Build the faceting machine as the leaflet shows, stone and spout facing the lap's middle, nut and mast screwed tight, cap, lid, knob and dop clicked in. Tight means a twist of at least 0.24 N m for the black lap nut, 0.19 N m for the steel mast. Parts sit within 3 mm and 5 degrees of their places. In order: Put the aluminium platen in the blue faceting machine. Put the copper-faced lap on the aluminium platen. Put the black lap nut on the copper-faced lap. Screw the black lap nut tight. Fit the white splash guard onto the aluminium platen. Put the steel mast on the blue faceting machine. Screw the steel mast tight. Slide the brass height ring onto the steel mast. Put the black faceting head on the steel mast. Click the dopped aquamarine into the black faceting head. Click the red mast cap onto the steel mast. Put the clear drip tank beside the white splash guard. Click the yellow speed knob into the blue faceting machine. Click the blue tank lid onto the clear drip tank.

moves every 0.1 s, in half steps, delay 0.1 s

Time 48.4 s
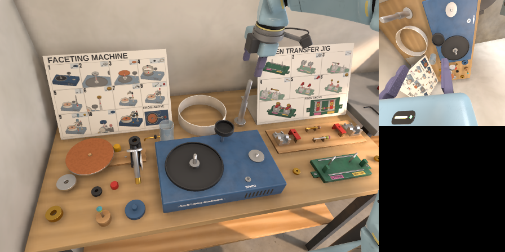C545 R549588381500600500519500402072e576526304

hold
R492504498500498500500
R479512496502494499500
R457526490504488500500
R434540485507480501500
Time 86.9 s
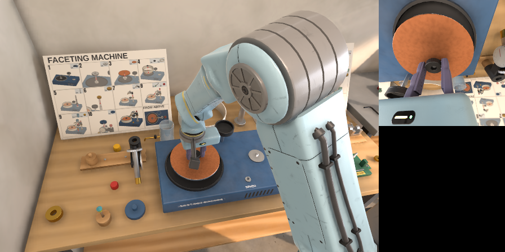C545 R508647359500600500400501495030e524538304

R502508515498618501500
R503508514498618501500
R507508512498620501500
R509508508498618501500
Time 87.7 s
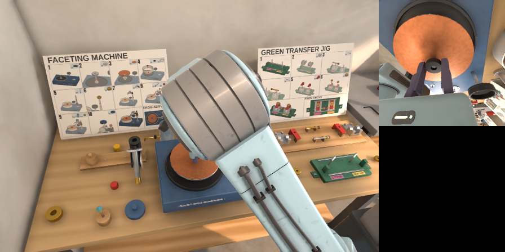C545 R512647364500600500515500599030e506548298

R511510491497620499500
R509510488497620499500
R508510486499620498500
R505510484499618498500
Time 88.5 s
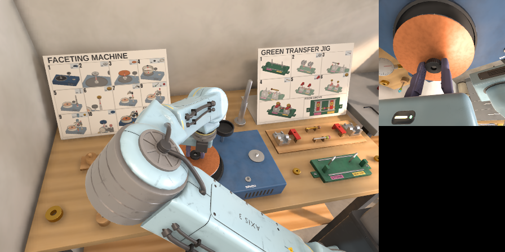C545 R516647359499600500595501468030e484569289

R493510492499542498500
R495510496499516498500
hold
hold
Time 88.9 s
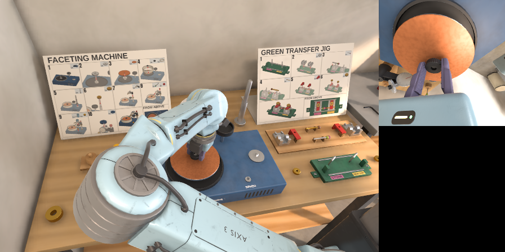C545 R516647358500600501583501444030e482573288

R499508494497500499510
R502506492497494499500
R505504497500470500500
R506498506500442500500
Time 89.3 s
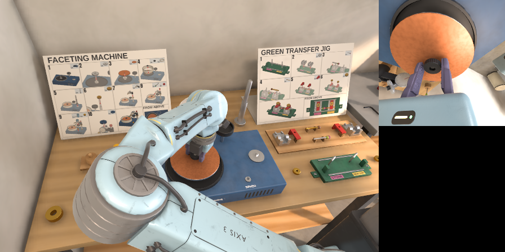C545 R516648357500600500585500448041e482571288

R503498514500414500500
R502500520501392502500
R498498522501384502500
R496498521501382502500
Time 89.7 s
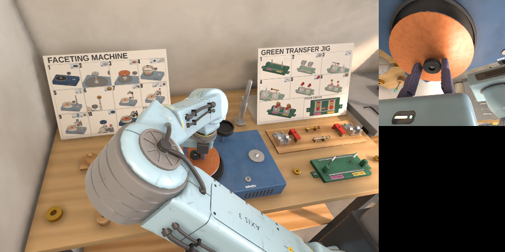C545 R517648360500600500599500514040e492559293

R489498518501384502500
R487498514501384502500
R484498512503382501500
R482500508503382501500
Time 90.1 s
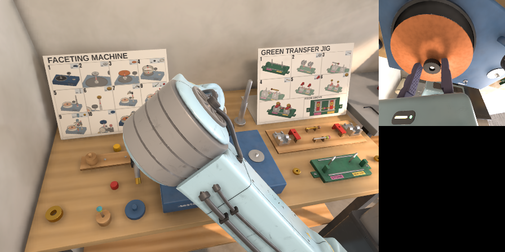C545 R514647364500600500552500585040e503550298

R480500505500384500500
R479500500500384500500
R481498495501382502500
R482498489501382502500
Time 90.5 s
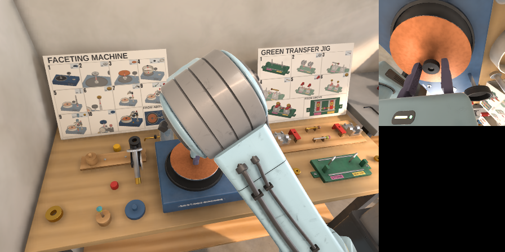C545 R510647364500600500467500594040e513544302

R485500486502384499500
R488500484502384499500
R492498482500384500500
R496498481501384502500
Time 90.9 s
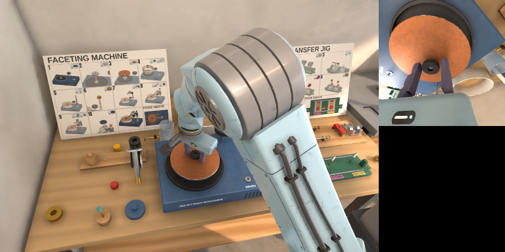C545 R507647361500600500406500534040e521539304

R500500479501384502500
R507500480502382499500
R511500482502382499500
R513500483500382500500
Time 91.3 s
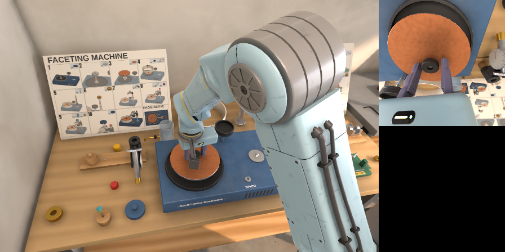C545 R508647357500600500414500448040e530536307

R516500488500386500500
R518500492500386500500
R519500496501384502500
R522500502501384502500
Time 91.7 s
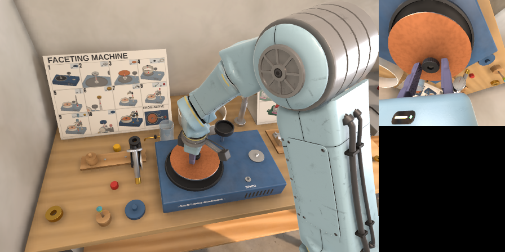C545 R511647355500600500485500401040e539534310

R521500504500384500500
R518500508500390500500
R514500508501406502500
R510500510501424502500
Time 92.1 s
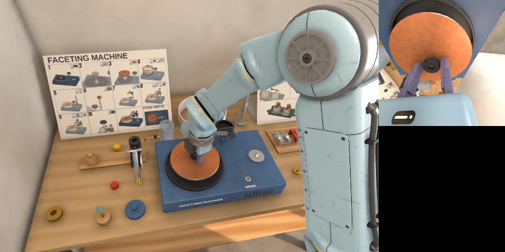C545 R515647356500600500564500424040e547533314

R502500508500456500500
R495500507500488500481
R491500500500524500500
R493500495500556500500
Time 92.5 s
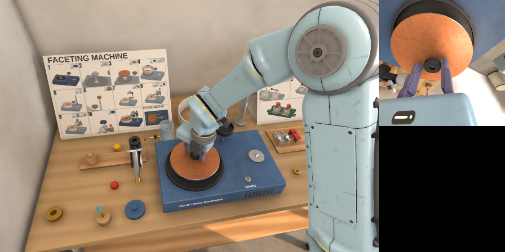C545 R515647357500600500581500442035e547534315

R489500493500588500500
R486500492500608500500
R483500494500616500500
R482500496498620501500
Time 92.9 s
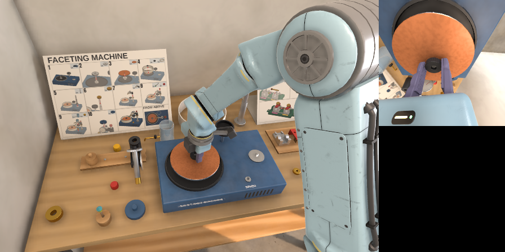C545 R513647356500600500527500404030e541534311

R482500501498618501500
R481500504497620499500
R483500507497618499500
R485502511498616501500
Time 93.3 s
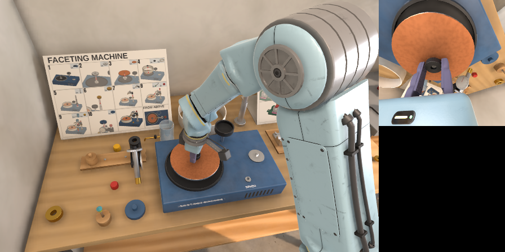C545 R510647356500600500442500418030e532535308

R487502514498620501500
R490502515498618501500
R494502515498620501500
R497502515500618500500
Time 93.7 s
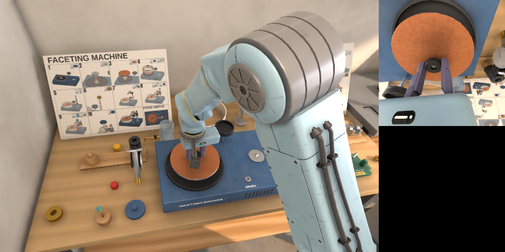C545 R508647359500600500400500493030e524538305

R502502515500618500500
R505502513498620501500
R509502511498618501500
R509504508500618500500
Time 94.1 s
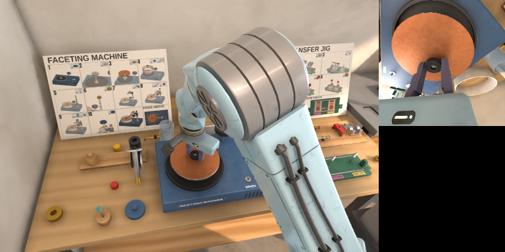C545 R509647362500600500432500573030e515542302

R513504506500618500500
R513504502498618501500
R513504499497618499500
R513504495497620499500
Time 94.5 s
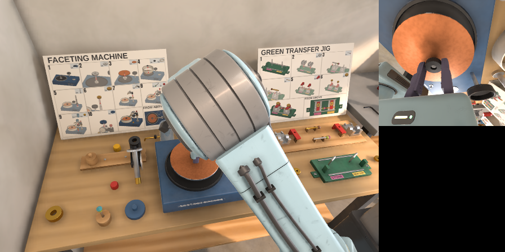C545 R513647364499600500513500599030e505548298

R511504491499618498500
R509504488499618498500
R507506484497618499500e450544478
R505506484497618499500
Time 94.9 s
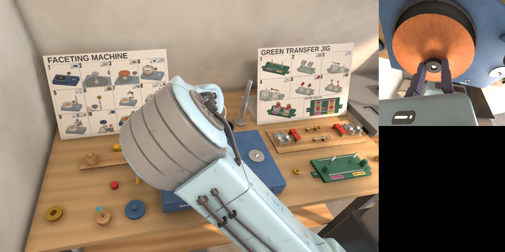C545 R515647362500600500585500552030e494557294

R501506481497618499500
R498506480499616498500
R495506482499600498500
R492506486497578499500
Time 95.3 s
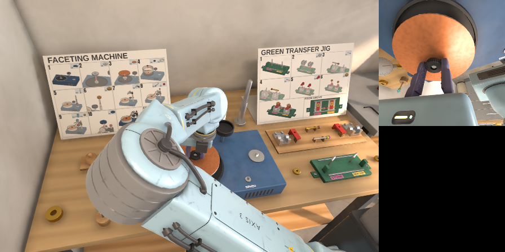C545 R516647359500600500595500469030e484569289

R494506490497546499500
hold
hold
R499506494498498501510
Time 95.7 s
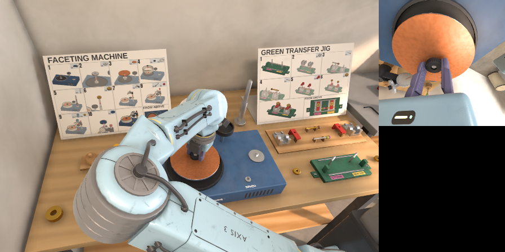C545 R516647358500600500583501443030e482572288

R502506492498494501500
R505504497499470498500
R507500508500440500500
R506500515500412500500
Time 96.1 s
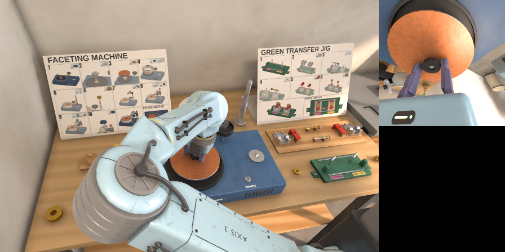C545 R516648357500600500590500457040e484569289

R504500519501392502500
R498498522501382502500
R496498521503382501500
R491498517503384501500
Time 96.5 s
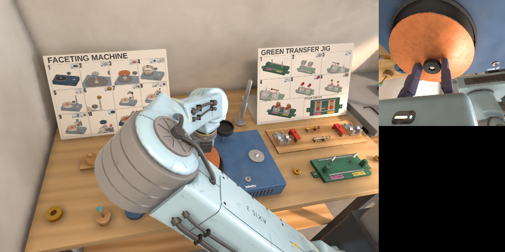C545 R517648361500600500594500535040e495557294

R487498514501384502500
R484498512500384500500
R482500508500384500500
R479498503501382502500
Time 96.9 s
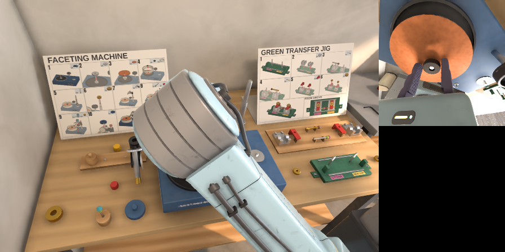C545 R513648364500600500532500595040e505548300

R479498500501382502500
R481498495503384501500
R483500491503384501500
R486500487500384500500
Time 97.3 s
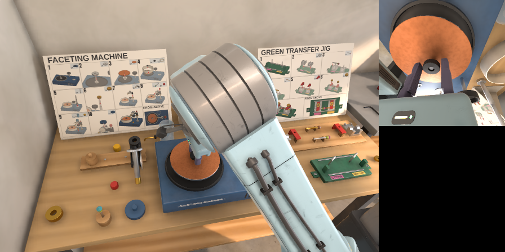C545 R509648364499600500447500585040e515542303

R488500484500384500500
R492500482502384499500
R495498480502384499500
R500500479500384500500
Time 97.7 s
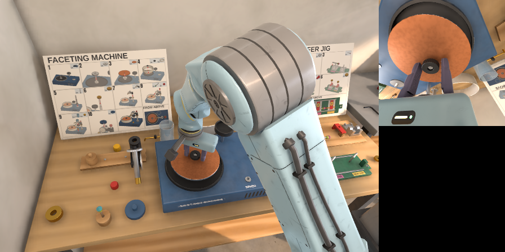C545 R507648360500600500401500512040e523538305

R505500481501384502500
R511498482501384502500
R514498485500386500500
R516500488502384499500
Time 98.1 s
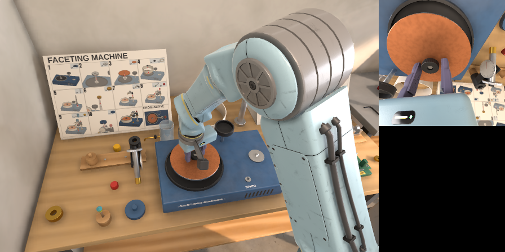C545 R508648356499600500427499431040e533535308

R518500492502382499500
R520500495500382500500
R521500500500384500500
R521500504501386502500
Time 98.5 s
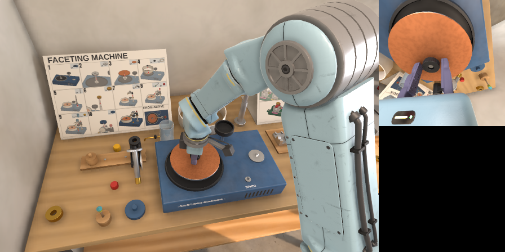C545 R512648355500600500508500400040e541534311

R518500508501390502500
R515500510500406500500
R510500510500424500500
R502500508500456500500
